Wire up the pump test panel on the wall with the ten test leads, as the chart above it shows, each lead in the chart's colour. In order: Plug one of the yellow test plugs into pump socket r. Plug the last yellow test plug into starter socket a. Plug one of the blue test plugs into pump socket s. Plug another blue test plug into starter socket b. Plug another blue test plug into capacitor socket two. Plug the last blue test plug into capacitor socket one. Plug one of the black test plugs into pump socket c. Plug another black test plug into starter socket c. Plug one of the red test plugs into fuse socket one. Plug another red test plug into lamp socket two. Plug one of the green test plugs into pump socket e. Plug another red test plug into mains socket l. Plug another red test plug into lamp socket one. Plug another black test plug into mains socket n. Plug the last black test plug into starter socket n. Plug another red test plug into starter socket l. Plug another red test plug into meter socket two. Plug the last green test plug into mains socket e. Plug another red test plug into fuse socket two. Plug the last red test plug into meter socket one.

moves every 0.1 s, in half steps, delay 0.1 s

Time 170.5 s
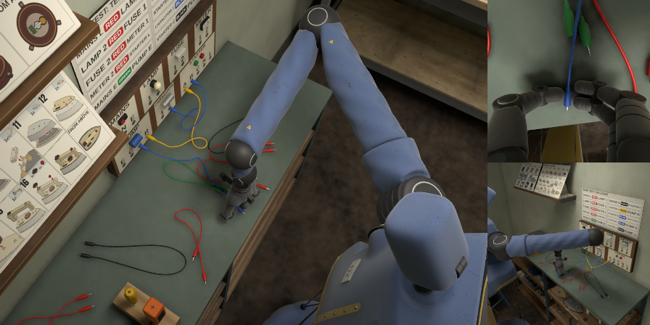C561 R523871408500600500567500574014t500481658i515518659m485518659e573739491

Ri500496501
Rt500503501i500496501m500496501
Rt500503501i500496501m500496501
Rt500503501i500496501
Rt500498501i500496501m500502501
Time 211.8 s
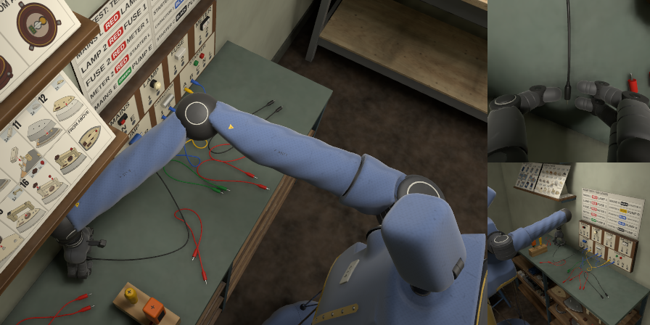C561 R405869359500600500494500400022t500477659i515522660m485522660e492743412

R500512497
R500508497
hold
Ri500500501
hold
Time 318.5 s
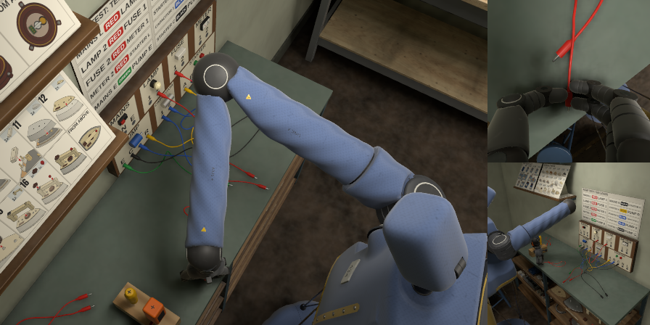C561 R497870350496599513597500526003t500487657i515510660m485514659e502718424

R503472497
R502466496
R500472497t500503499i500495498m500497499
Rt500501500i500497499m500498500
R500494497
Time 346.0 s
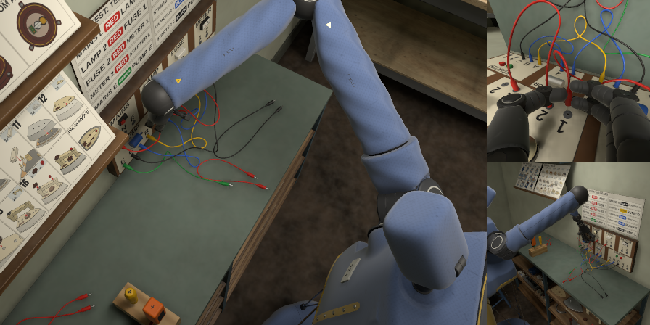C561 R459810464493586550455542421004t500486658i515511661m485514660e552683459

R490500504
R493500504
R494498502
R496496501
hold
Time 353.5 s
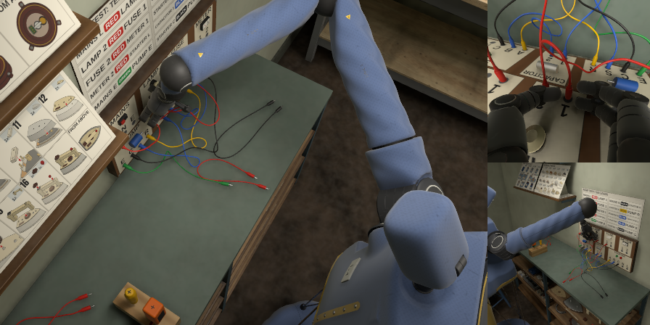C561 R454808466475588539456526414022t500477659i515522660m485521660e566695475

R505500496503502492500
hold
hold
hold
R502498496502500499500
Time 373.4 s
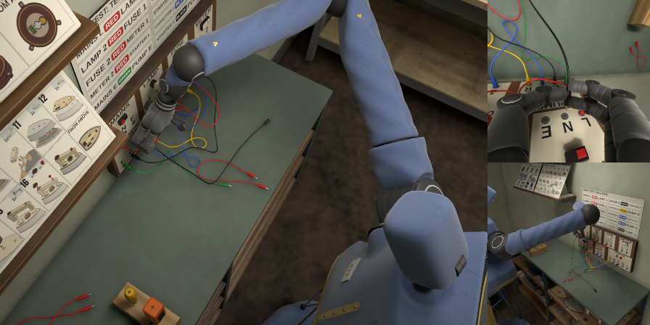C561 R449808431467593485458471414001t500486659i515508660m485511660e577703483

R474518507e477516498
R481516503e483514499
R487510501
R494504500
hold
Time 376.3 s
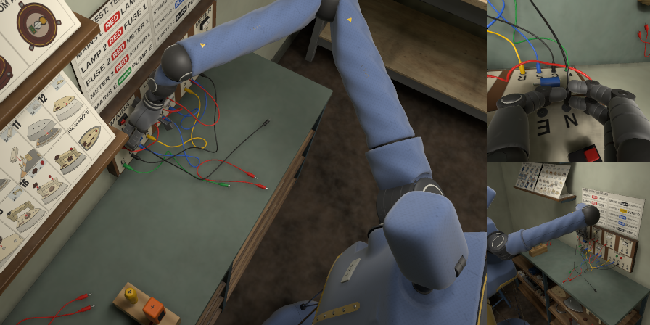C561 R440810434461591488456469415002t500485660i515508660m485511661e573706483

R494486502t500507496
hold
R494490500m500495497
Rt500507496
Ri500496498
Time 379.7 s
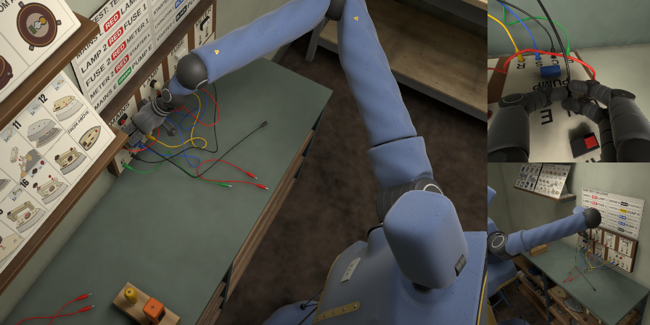C561 R437808437444583499456469416000t500486661i515509661m485500656e579708486

Rt500491498i500513499m500520504
Rt500489500i500513500m500518504
Rt500492500i500508500m500511502
Rt500498500i500502500
hold
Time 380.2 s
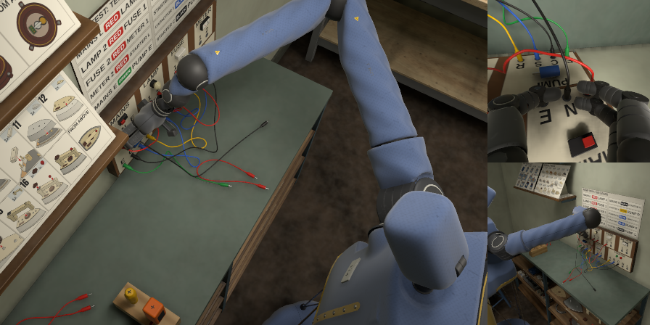C561 R438808436444583498456469416023t500476658i515522660m485521660e579708486

hold
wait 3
R514482495
R530466492
R546456486e539484506
R558454481500500497500e544478504
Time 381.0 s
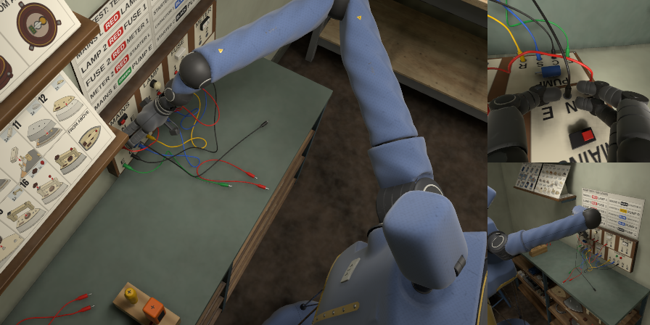C561 R442804436444583498456469416022t500477659i515522660m485521660e584705487

R575458482502504490500e542476503
R589464489504508483500e537468497
R602470504505518469500
R610476523507526457500
R611492539503536452500e490450474
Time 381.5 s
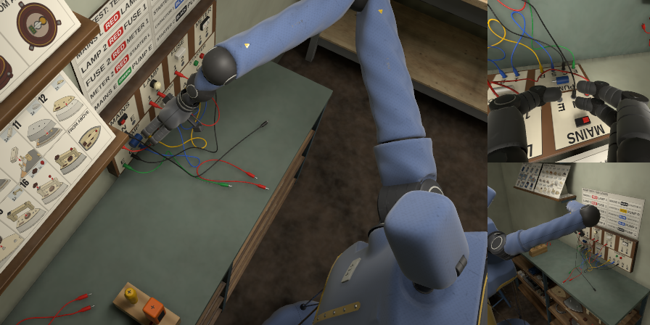C561 R464795435457590505445478420022t500477659i515521660m485521660e592695485

R610508550500544455500e493468482
R605526557497550463500e506492498
R599544562495552473500e520520514
R593558564493554482500e538542528
R591566564494556490500e551554535
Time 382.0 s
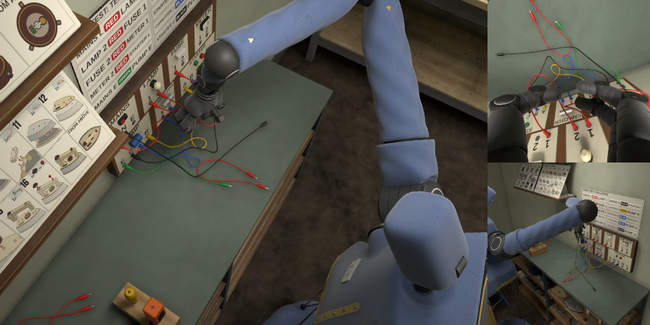C561 R493801450490599512414497450022t500477659i515521660m485521660e599696486

R589572566493558492500e560562535
R585572564495556494500e568568536
R585570564495554497500e576572532
R584570562496554498500e582574530
R585570564494556500500e588578524
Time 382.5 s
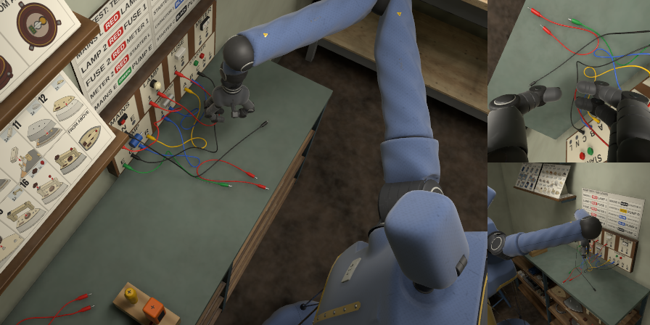C561 R516821468500600508400500499022t500477659i515521660m485521660e618713495

R585570564494556500500e592582521
R585570564496554501500e595586515
R582568561496552501500e594580508
R574562555497548503500e586578502
R563556548498542501500e577580500
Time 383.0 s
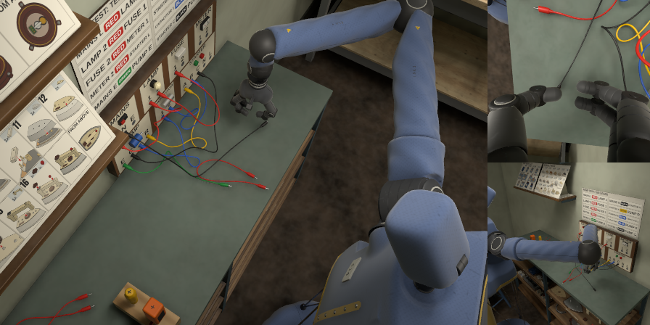C561 R538840486501600502412500547022t500477659i515521660m485521660e643734498

R557552541498536501500e565574496
R549546535498530501500e556564494
R539538527498524501500
R528534520501518502500
R515526511501510502500
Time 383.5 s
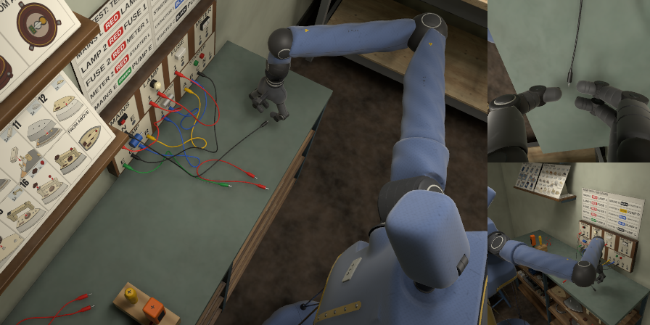C561 R550853496500600499429501570022t500477659i515521660m485521660e656749497

R507520502
hold
R500500497
hold
hold
R492508491497500503500
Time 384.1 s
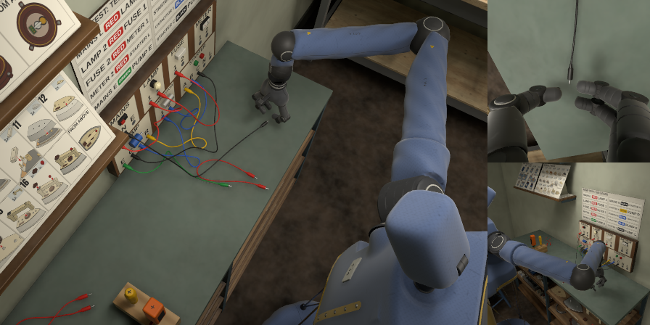C561 R552857497500600500431500572022t500477659i515521660m485521660e657749497

R483522486494500508500
R477530483492498509500e501514502
R476530481492498509500
R481530485494498508500
R489530491495498507500
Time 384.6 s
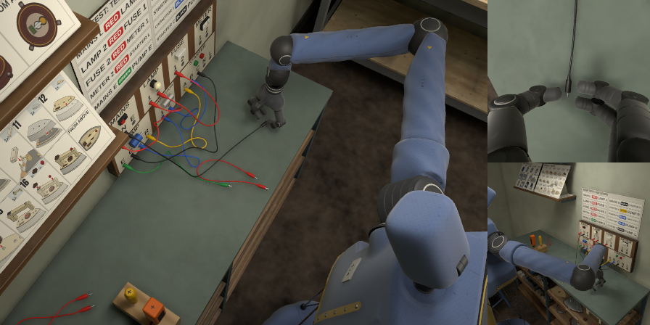C561 R546864493494600494430500572022t500477659i515521660m485521660e656751497

R496528495
R500522497
R500514497
R500510497
hold
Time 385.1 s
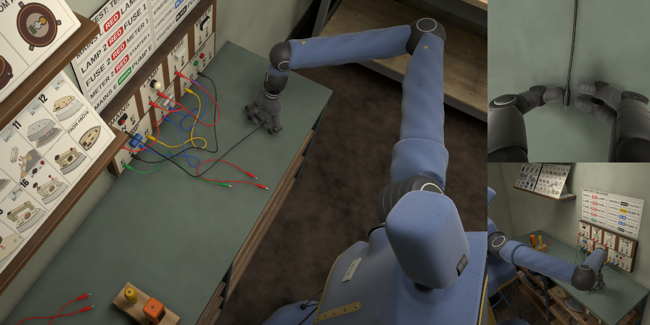C561 R545871493492599492430500571022t500477659i515521660m485521659e655752497

Rm500501502
R502502496
Rm500502502
Rm500502503
hold
Rt500504500i500496500m500498502
Rt500505500i500495500m500497502
Ri500495500
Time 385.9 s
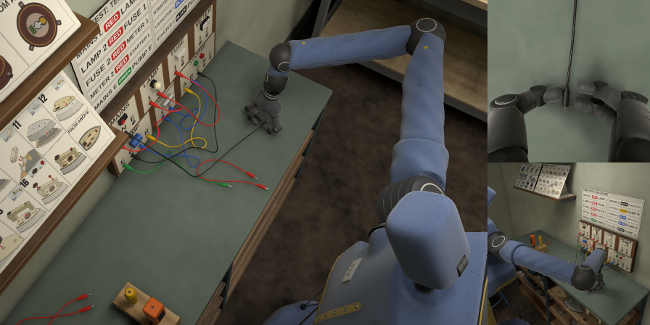C561 R545871493492599493430499571016t500480658i515519660m485519658e655752497

Rt500503500i500495500m500497501
Rt500503501i500495500m500497502
Ri500495500m500497502
Rt500503501i500495500m500497502
Rt500503500i500495500m500497501
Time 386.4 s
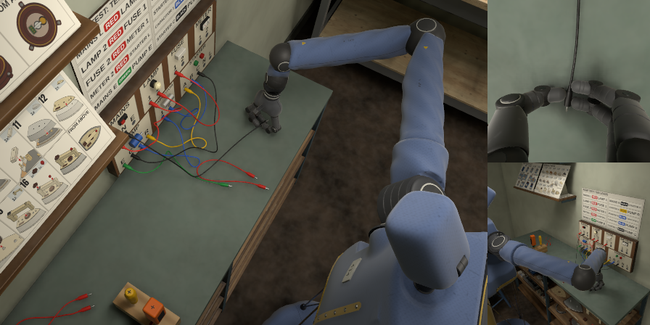C561 R545871493492599493430500571007t500484659i515512660m485515659e655752497

Rt500499500i500498500m500501501
Rt500502498i500497498m500499500
Rt500503498m500498500
R503494497
R505486496t500503499
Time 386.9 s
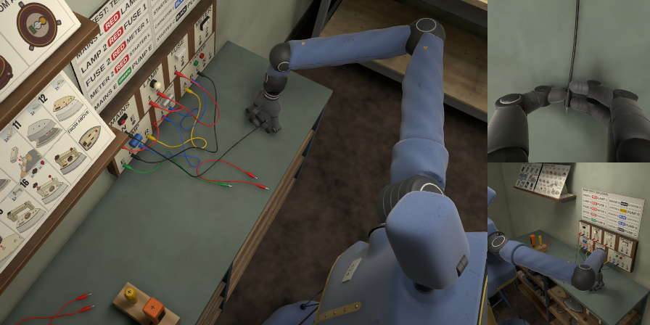C561 R545871493492599493430500571005t500485658i515510660m485514659e655752497

R502478496
R502474496
R500468497t500503499i500497499m500498499
R500466497
R500476497t500504498i500496498m500497499
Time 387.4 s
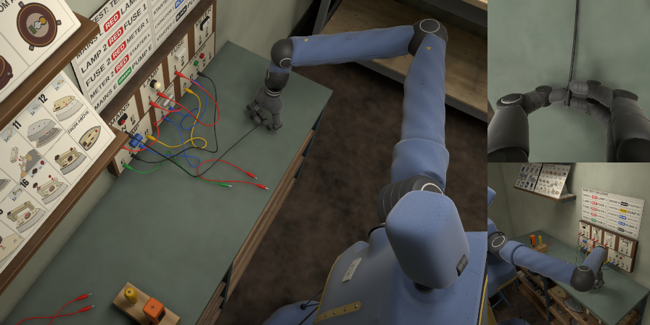C561 R545865492492599492430500571003t500486658i515510660m485513659e657752497

Ri500495498m500496499
Rt500505498
Rm500496498
R502494499t500506497i500494497m500495498
R500480503500494500500t500507496
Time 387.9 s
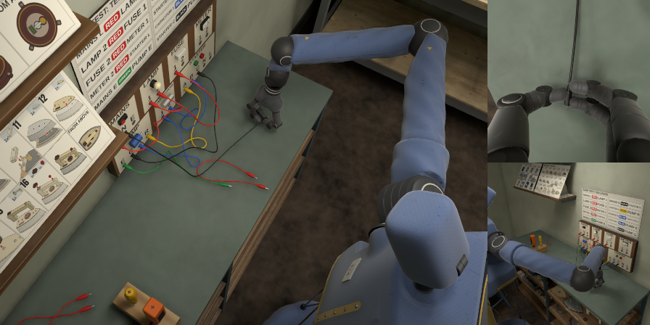C561 R545864492492599492430500571002t500486658i515510660m485513659e657752497

R498464510500488500500i500493496m500494497
R495450518500480500500t500508496i500492496
R494444527500474500500
R491436535498466501500t500509495m500493497
R489432539498462501500t500510494i500491495
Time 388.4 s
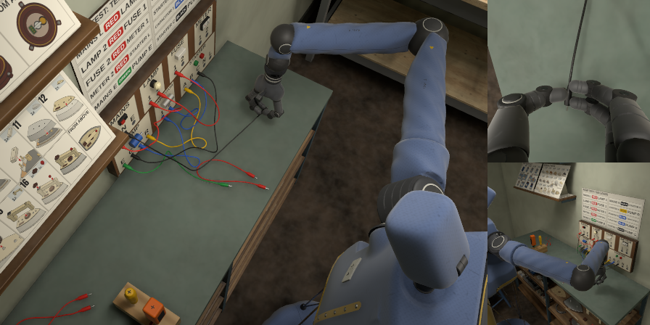C561 R544851499493599490417500555002t500487658i515510661m485512659e656750497

R489444530500466500500
R491460521502474499500t500511494i500490495m500492496
R492468515502478499500
R490470516503478500500e479474503
R493470517503480500500e480466501
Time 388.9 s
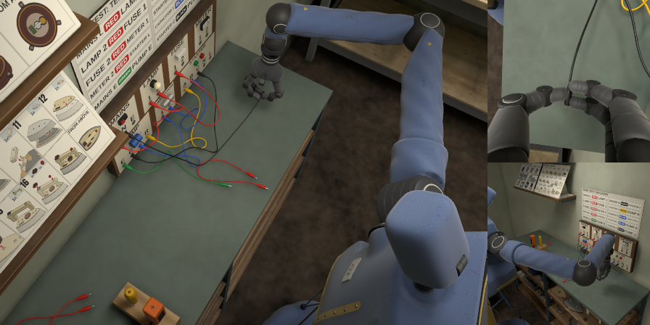C561 R541841506495599488406499533002t500487659i515510661m485512660e651745498

R488466523504470502500e477460501
R479460534508452503500
R468460539512438508500
R461474537515434511500
R461490531516434515500
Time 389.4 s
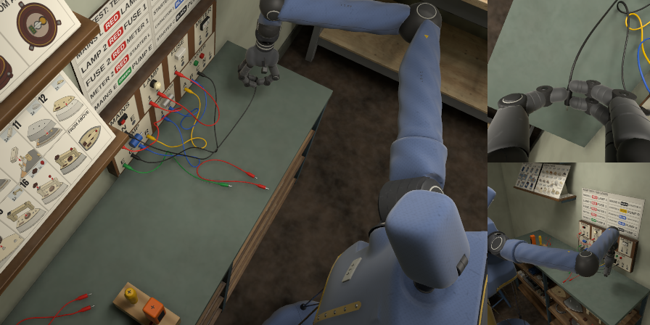C561 R534833515494600493401493488002t500487659i515510661m485512660e645737498

R459500526517436520500
R460508524514438522500
R457512524511438525500
R454514527507442526500
R453518525505448524500
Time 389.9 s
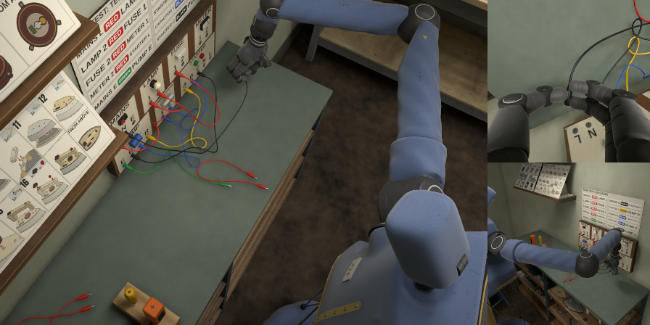C561 R522836522478597495426480436002t500487659i515510661m485512660e645740499

R449522526504454523500e486522505
R444526525501462520500e466514506
R442530524499470517500e453504507
R446528520499480511500e447504506
R457524514500490506500e456514507
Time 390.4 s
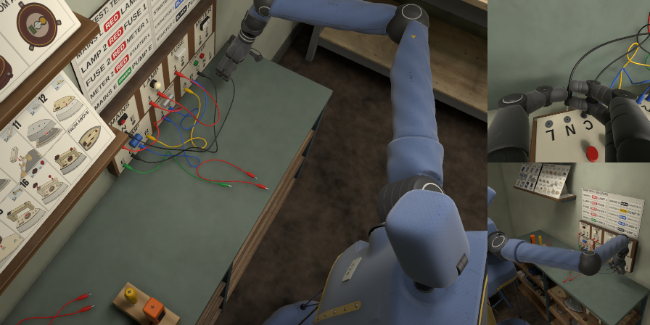C561 R507843529467593486454471416002t500487659i515510661m485512660e636741500

R465518509e461508504
R476514505
R483508504
R490504501
R496500498
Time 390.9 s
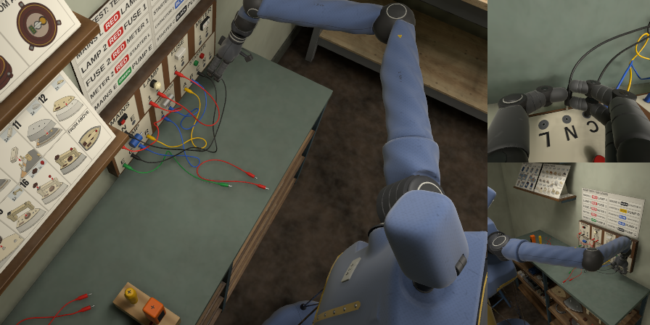C561 R500848532466593485456470415002t500487659i515510661m485512660e628742500

hold
R500496497501500502500
hold
hold
hold
R493490504
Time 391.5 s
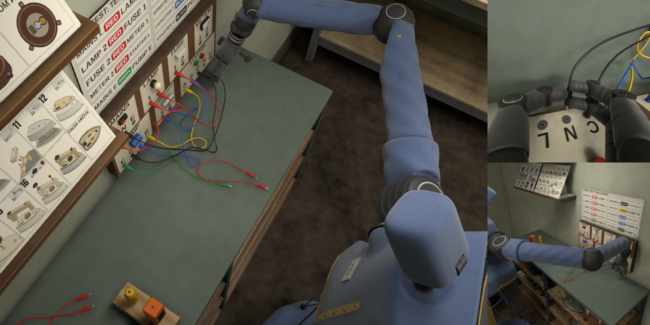C561 R500848532466593485456470415002t500487659i515510661m485512660e628742501

R484486509
R481490506
R486496505
R490496504
R491498502
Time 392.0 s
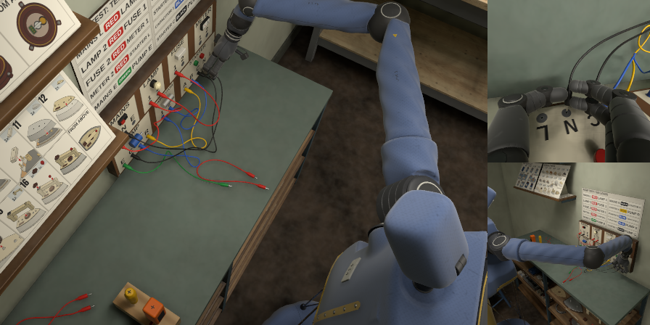C561 R496847534466593485456470415002t500487659i515510661m485512660e624741501

R494498502
R496498501
hold
hold
hold
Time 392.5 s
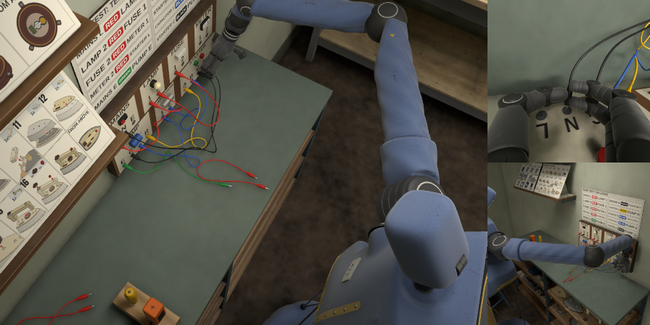C561 R495847534466593485456470415002t500487659i515510661m485512660e622741501

hold
R500492500t500509495m500492497
R501490502500502503500t500508495i500492495m500494497
R501486502501502507500t500507496i500492496
R500484503504502510500i500493496m500495497
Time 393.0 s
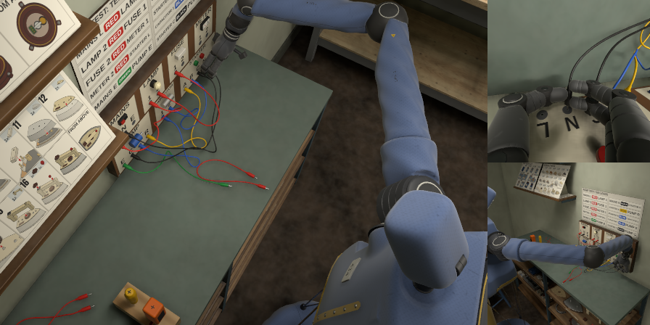C561 R495846535464592486456470416002t500487659i515509661m485512660e625742501

R497484503505504509500t500506497m500495498
R494484502502504509500i500494497
R495484504502502506500
R494486502502500506500
R493488501t500506496m500495497
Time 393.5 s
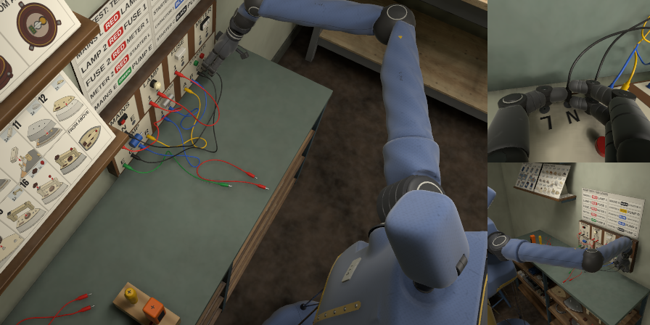C561 R495844536458590489456469416002t500486660i515509661m485512661e630743501

R494490500
R494490500
R494490500
hold
hold
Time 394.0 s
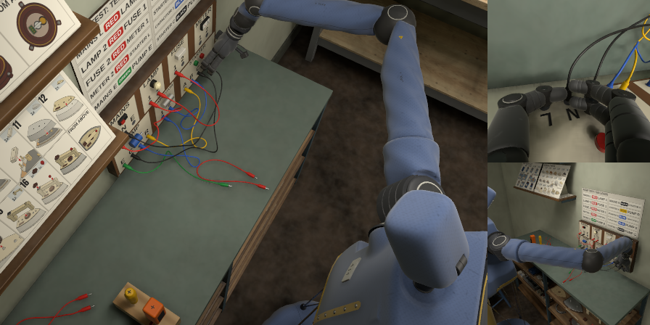C561 R494844536458590489456469416002t500486660i515509661m485512660e630743501

hold
hold
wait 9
R496492498t500508495i500494497m500495497
R493492498t500514491i500489494m500490495
R492490499503500503500t500520486i500484490m500485491
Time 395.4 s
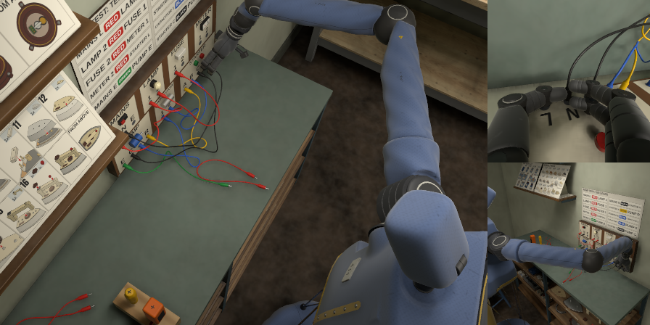C561 R494844536458590489456469416002t500486660i515509661m485512660e630743501

R490488501502502506500
R490486501505502509500t500521485i500483490m500484491
R489486502506502510500
R487486503506504513500
R484486503508504515500
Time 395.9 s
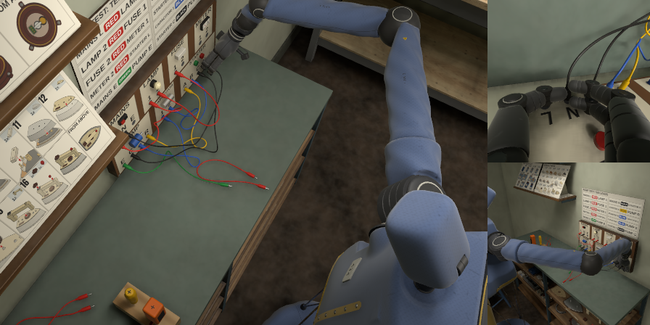C561 R494844536452588493455469416001t500486661i515508660m485511660e635745500

R483486504509504516500
R483486504509504516500
R481488506508504515500
R481490503506504513500
hold
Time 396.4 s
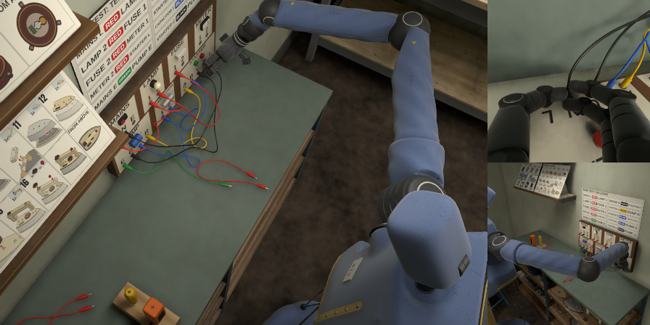C561 R493844537443582500455469416000t500487660i515509660m485500654e642749500

R486490499502500506500
hold
hold
R496492498
R503496497
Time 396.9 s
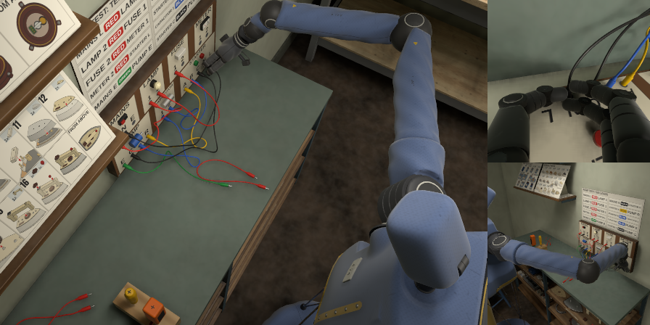C561 R493844537442582501455469416000t500487660i515509660m485500654e644749499

R505496496
hold
Rt500521485i500481490m500496498
hold
Ri500482490m500496498
R502496496t500514489i500488493m500502500
Rt500500496i500501497m500513503
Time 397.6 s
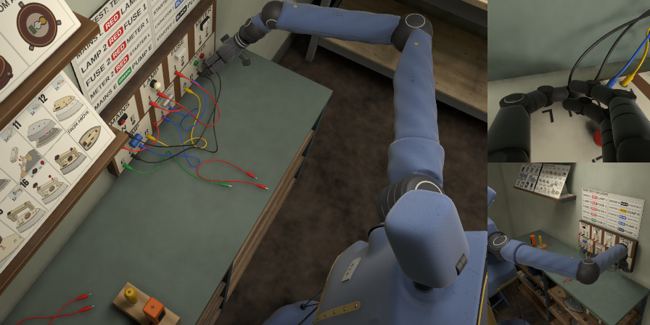C561 R493844537442581501455469416000t500488661i515510661m485501655e645750499

Rt500491498i500511499m500519505
Rt500488499i500512500m500518505
Rt500489500i500512501
Rt500496500i500505500
Ri500501500
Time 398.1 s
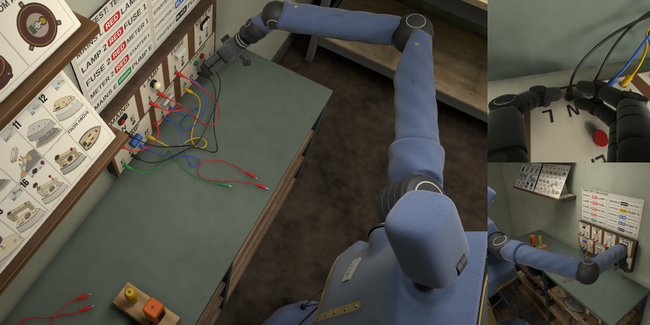C561 R493844537441581501456469416023t500476658i515523660m485521660e645750499

Ri500499500
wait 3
R514480495
R530464492
R549454486
R558456478502498499500
